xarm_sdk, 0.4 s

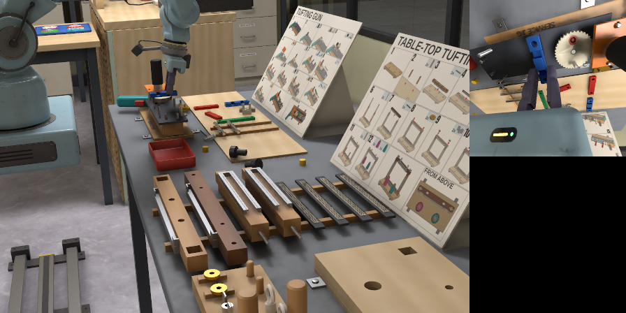R 427 217 850, -22 0 -98, 2 100 0, 15. Base. Camera 177 -1373 1218, 24 91 -33, 96 -27 -4
arm.set_servo_cartesian([427.2, 216.9, 849.9, 180.0, -12.5, 179.0])
arm.set_gripper_position(179)
base.move(0.0, 0.0, 0.0)

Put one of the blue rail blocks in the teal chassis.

arm.set_servo_cartesian([427.1, 216.6, 839.7, 179.9, -12.6, 179.0])
arm.set_gripper_position(112)
base.move(0.0, 0.2, 0.0)
